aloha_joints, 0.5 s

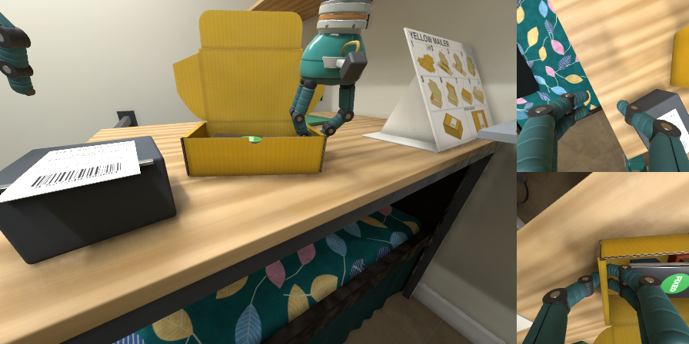R joints 97 54 -62 108 -103 92 162, 515 -104 899, 21 1 -98, -4 100 0, 3, tips 0 -9 144, 12 11 147, -12 11 146. L joints 118 101 -85 124 -80 81 -40, 437 321 984, 18 0 -98, 1 -100 0, 39, tips 0 29 145, 12 -28 146, -12 -28 146. Torso joints 414. Base. Head 0 25. Camera 192 0 977, 91 0 -42, 0 -100 0
[2.067, 1.758, -1.476, 2.172, -1.392, 1.406, -0.697, 0.31, 0.000, 0.029, 0.145, 0.012, -0.028, 0.146, -0.012, -0.028, 0.146, 1.687, 0.936, -1.086, 1.888, -1.799, 1.608, 2.831, 0.03, 0.000, -0.009, 0.144, 0.012, 0.011, 0.147, -0.012, 0.011, 0.146, 0.414, 0.000, 0.000, 0.000, 0.001, 0.437]

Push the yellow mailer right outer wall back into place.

[2.067, 1.758, -1.476, 2.173, -1.393, 1.407, -0.695, 0.31, 0.000, 0.029, 0.145, 0.012, -0.028, 0.146, -0.012, -0.028, 0.146, 1.667, 0.983, -1.072, 1.979, -1.791, 1.623, 2.908, 0.00, 0.000, 0.018, 0.127, 0.012, -0.014, 0.134, -0.012, -0.011, 0.135, 0.414, 0.000, 0.000, 0.000, 0.000, 0.437]
